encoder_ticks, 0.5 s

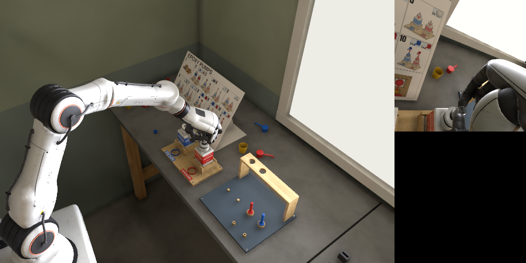R joints -25 26 95 -59 46 68, 710 205 977, 3 -1 -100, 92 -38 4, 4, tips 25 47 154, 26 82 156, 9 64 89, -14 60 79, -31 59 72. Torso joints 525. Base. Camera 241 -658 1942, 33 65 -68, 89 -46 -1
1764,2346,3134,1382,2567,2817,4,25,47,154,26,82,156,9,64,89,-14,60,79,-31,59,72,525,0,0,2048

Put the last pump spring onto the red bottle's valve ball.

1764,2358,3137,1375,2557,2833,0,25,52,152,27,78,154,9,64,89,-15,60,79,-30,59,73,525,0,0,2048
